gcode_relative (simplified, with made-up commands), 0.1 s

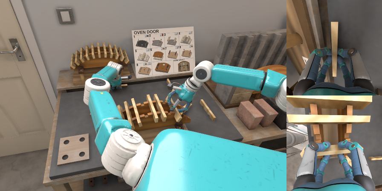R 420 185 975, -6 39 -92, 95 -26 -17, 31, tips 0 -22 123, 22 0 123, 0 22 123, -22 0 123. L 653 578 828, 42 21 -88, -24 -91 -33, 14, tips 0 15 122, 12 0 121, 0 -12 122, -16 0 122. Base. Camera -212 160 1551, 74 20 -64, 28 -96 3

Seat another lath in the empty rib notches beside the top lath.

T1 G91 G1 X1.0 Y-2.0 Z4.0 A0.0 B0.0 C0.0 S30.8
T2 G91 G1 X-0.9 Y-1.0 Z4.9 A0.0 B0.0 C0.0 S0.0
